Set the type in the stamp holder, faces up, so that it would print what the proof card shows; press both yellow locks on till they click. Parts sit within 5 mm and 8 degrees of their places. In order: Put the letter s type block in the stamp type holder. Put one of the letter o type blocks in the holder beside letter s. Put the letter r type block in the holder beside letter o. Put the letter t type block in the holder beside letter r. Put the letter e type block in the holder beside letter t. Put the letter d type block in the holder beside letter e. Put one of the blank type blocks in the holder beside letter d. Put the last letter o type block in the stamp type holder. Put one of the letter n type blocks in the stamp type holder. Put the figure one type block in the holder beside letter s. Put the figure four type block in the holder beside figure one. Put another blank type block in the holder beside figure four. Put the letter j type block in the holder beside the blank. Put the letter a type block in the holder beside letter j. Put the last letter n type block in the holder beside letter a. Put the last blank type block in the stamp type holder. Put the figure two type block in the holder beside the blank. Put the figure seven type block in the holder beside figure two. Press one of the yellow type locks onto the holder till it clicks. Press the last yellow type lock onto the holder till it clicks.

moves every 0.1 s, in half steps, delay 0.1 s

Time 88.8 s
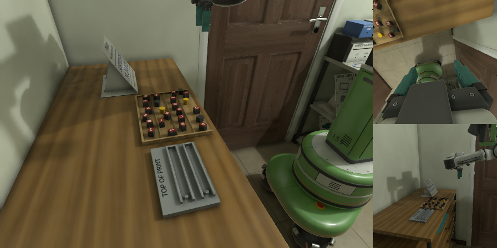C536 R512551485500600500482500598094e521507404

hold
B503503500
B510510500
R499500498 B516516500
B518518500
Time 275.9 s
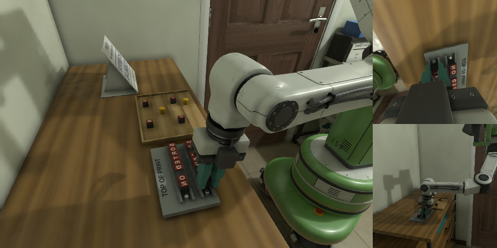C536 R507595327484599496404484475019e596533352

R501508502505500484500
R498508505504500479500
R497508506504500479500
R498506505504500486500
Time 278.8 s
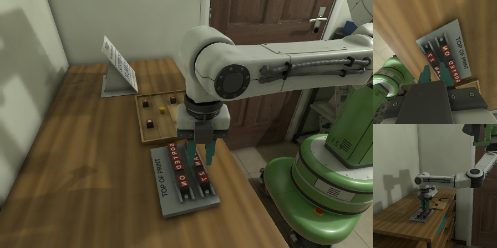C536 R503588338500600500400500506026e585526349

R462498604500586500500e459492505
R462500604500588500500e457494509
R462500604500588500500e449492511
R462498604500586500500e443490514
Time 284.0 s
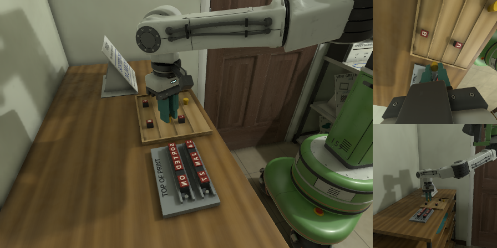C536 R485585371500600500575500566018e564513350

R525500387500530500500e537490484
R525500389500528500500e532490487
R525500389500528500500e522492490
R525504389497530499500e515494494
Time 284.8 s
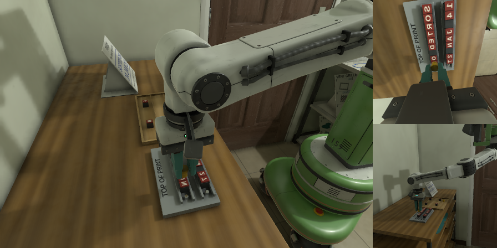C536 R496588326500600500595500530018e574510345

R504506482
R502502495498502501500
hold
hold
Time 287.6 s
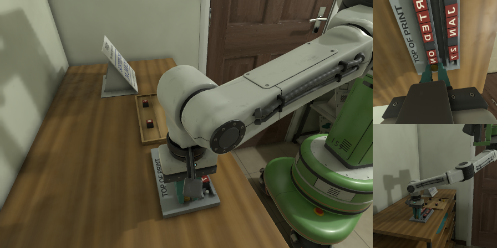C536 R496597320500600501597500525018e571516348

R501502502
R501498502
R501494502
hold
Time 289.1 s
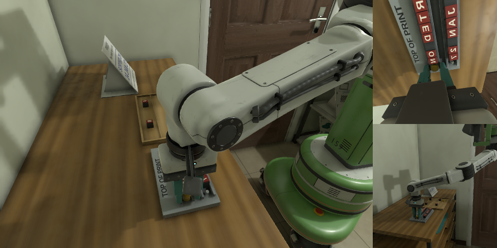C536 R496597321500600500597500525027e571516348

R500482500
R500474500e505482493
R501470502e507480492
R501470506e507482492
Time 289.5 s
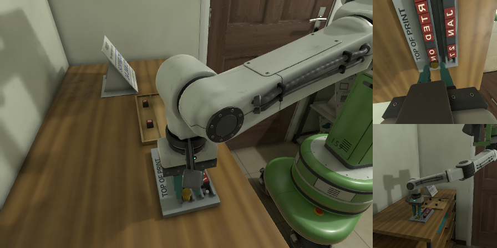C536 R496593321500600500597500525027e572514347

R501474518
R500480532
R500484553
R500490573
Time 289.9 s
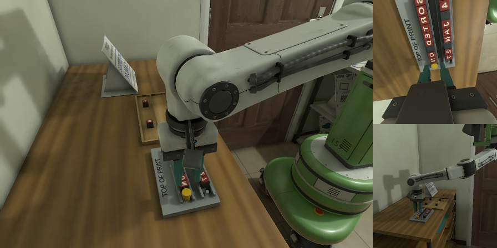C536 R496588326500600500597500525027e574511345

R501494596e514500497
R500498610e506502499
R502500614e503504501
R502500616e493508504
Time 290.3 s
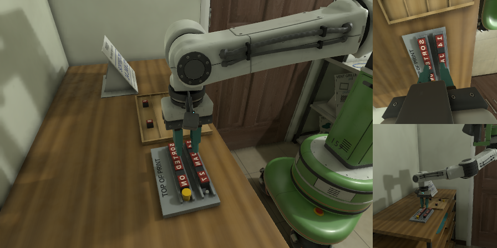C536 R496587347500600499597500525027e577511345

R502500616e485508506
R501500615e478512510
R501498615e470510512
R502498616e465510515
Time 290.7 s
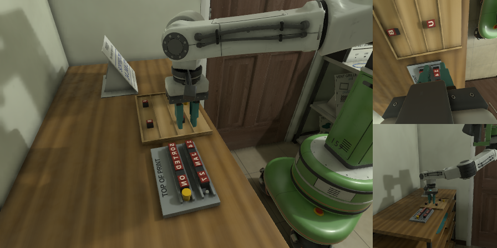C536 R496587372500600500597500525027e574513346

R502500616e458514519
R502502616e454518524
R501504615e448520530
R501508612e445520533
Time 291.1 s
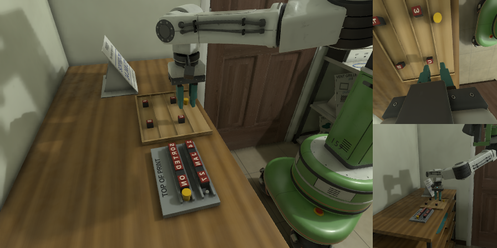C536 R496587397500600500597500525027e565516350

R502512600e449522536
R501514582e457520534
R500514560e469516527
R501512538
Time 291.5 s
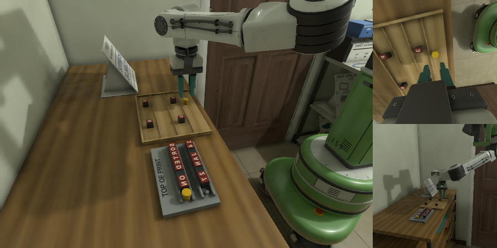C536 R496590417500600500597500525027e554520357

R499506519
hold
R500498500
hold
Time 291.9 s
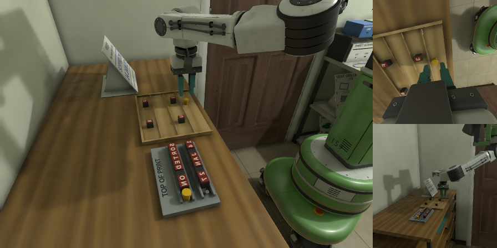C536 R496591421500600500597500525027e551522360

hold
R500500500
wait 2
R500518500
R500534500
R501536502
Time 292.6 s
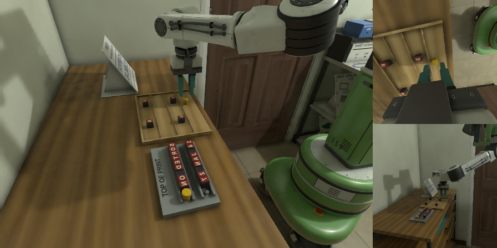C536 R496593420500600500597500525027e551523360

R503528501
R502516499
hold
hold
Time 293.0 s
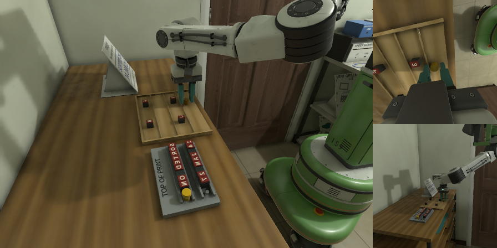C536 R496599420500600500597500525027e552526361

R500500500500500500473
hold
hold
hold
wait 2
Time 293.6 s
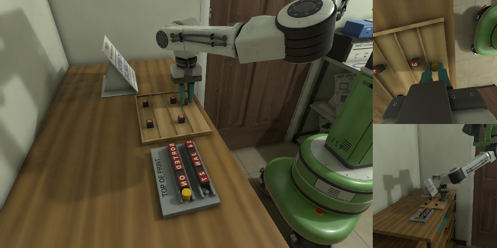C536 R496599420500600500597500525019e552526361

hold
hold
R500486500
R500472500
R500462500
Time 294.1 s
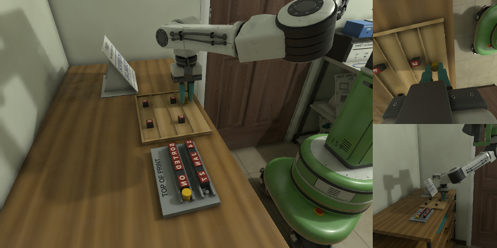C536 R496597420500600500597500525018e552525361

R500458500
R502462499
R502468495
R503476480e507480484
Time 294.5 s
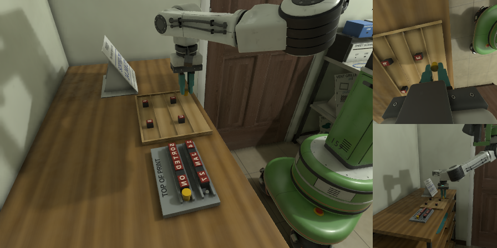C536 R496589420500600500597500525018e551522360

R504482466e519480477
R506488441e538484469
R508494417e554486465
R512498395e567484460
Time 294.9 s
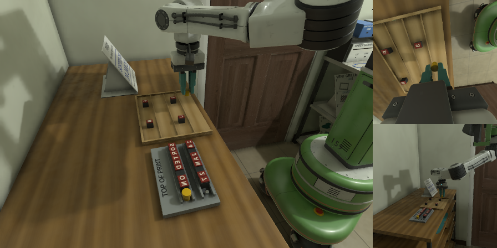C536 R497586410500600500597500525018e556518355

R514500379e574482460
R513500373e574482465
R513500373e568482470
R515500372e562484476
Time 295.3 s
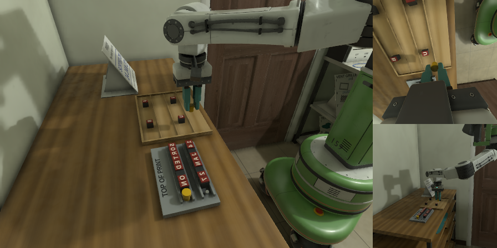C536 R500586384500600500597500525018e571514347

R515500372e554484481
R512498371e545484486
R513500373e534488490
R513504373e528492493
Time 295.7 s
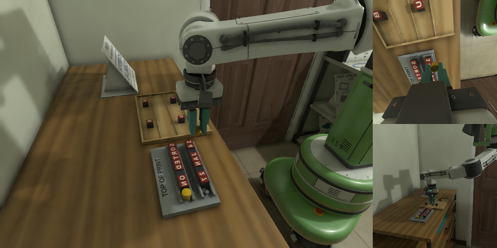C536 R503586357500600500597500525018e582511343

R514506375e519496496
R513510389e511498499
R509514410e498502501
R506514437
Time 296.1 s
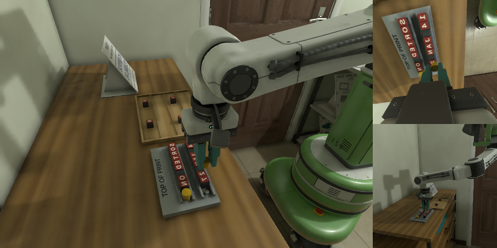C536 R507588331500600500597500525018e586510343

R504510459
R502506478
R501502493
hold
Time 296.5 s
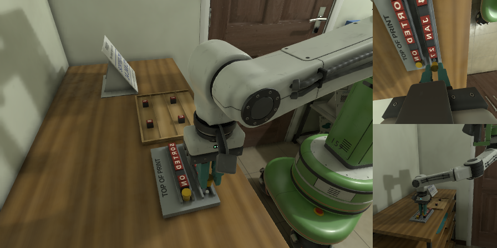C536 R508590323500600500597500525018e585511343

hold
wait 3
R500514500
R501526502501500502500
R501526502
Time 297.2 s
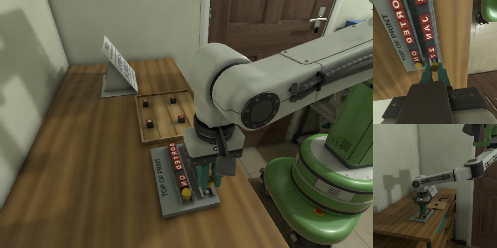C536 R508592323500600500597500525018e585512343

R500518500
R498512501
R500510500
R500510500
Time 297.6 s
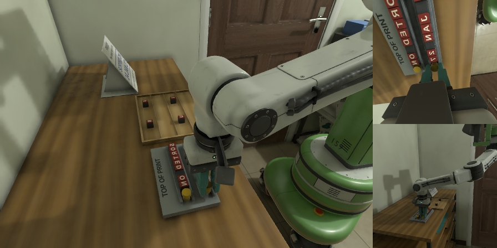C536 R507595324500600500597500525018e585515344

R500510500
hold
hold
R501500502
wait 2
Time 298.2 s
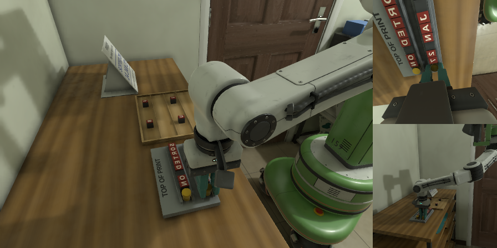C536 R508597323500600500597500525018e584516345

R500506500
R500512500
R500518500
R500522500
R501526502
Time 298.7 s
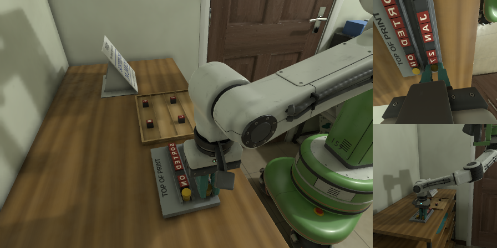C536 R508597323500600501597500525018e584516345

R501526502
hold
hold
R501514502
R501504502
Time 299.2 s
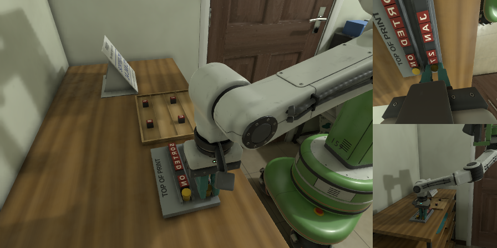C536 R508598323499600501597500525018e584516345

R501498502
R501496502
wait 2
R499498503499500498510
R499498503499500498509e495492498
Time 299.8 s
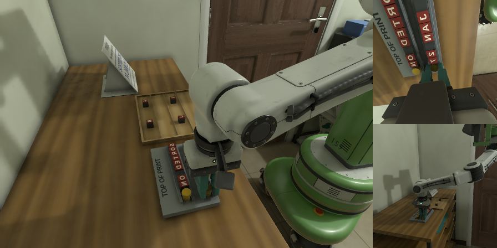C536 R508598323499600500597501525018e585516345

Re496492498
hold
R500498500
hold
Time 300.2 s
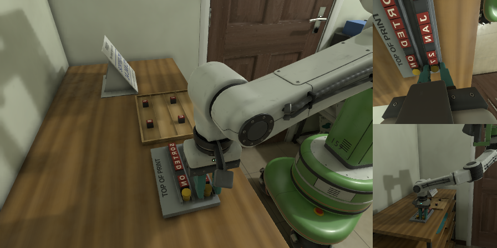C536 R507598324500600500597500525027e584515344

hold
hold
R500496500
R500492500
R500482500
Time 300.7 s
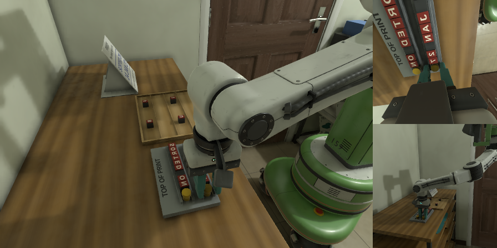C536 R507597324500600500597500525027e584515344

R500472500500500500540
R496462505501500502540
R492456509501500502540
R487446514500500500540
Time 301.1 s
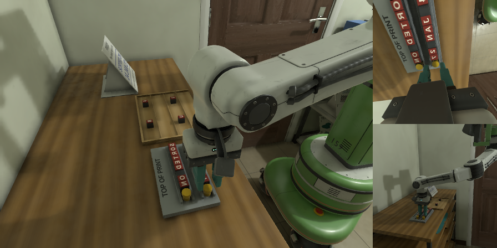C536 R507590324499600500597501525027e585513343

R484436516500500500540e491464492
R484432516502500499540e491456492
R484434516502500499540e487462494
R486446512500500500540
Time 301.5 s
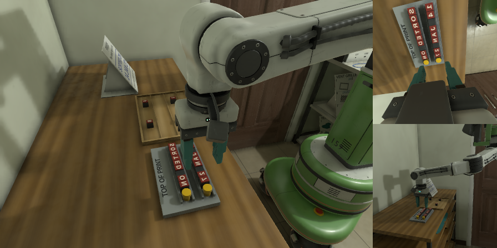C536 R503577327500600500597500525056e584505342

R490462510500500500534
R496480505
hold
hold
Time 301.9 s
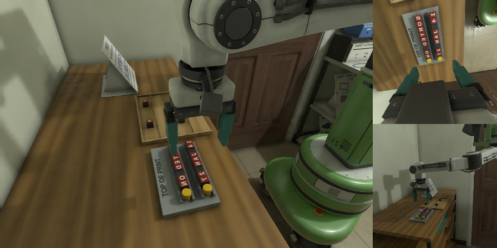C536 R502570329500600500597500525092e583501341

hold
hold
hold
hold
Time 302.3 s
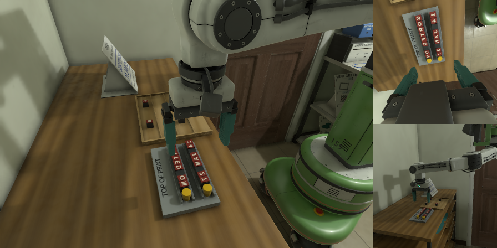C536 R502570329500600500597500525094e583501341

hold
hold
hold
hold
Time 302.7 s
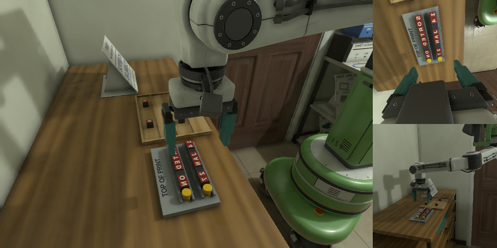C536 R502570329500600500597500525094e583501341

done
